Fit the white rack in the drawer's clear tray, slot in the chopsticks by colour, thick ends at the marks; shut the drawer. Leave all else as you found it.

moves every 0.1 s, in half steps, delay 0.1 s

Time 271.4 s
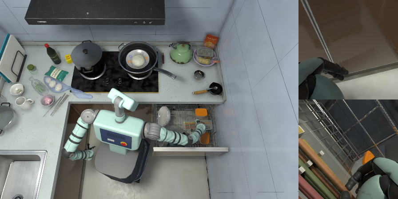C565 R614970408509600504500496600000t515531590i516547591m506537557e571882345 L359981350526578556588457519080t513510603i518411604m503411605e352868321

hold
R499494502500502500500
hold
R498496499
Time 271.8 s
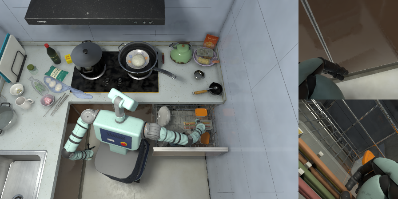C565 R614970408508600503501497600000t515531590i516547591m506537557e571881345 L359981350526578556588457519080t513510603i518411604m503411605e352868321

hold
Rt500501500i500499500
Rt499500500i500499500
Rt500499500i500501500
Rt500498500i500502500
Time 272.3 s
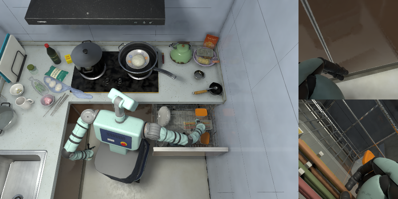C565 R614970408508600503501497600000t514530590i515547592m506537557e571881345 L359981350526578556588457519080t513510603i518411604m503411605e352868321

Rt501497500i500503500
Rt500497500i499503500
Rt500498500i499503500
hold
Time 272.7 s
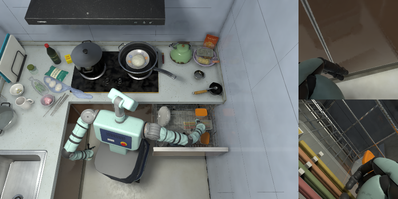C565 R614970408508600503501497600003t515527590i515550591m506537557e571881345 L359981350526578556588457519080t513510603i518411604m503411605e352868321

Ri500502500
hold
R498494499
R498492499
R498486499m500500502
R497478500m500500503
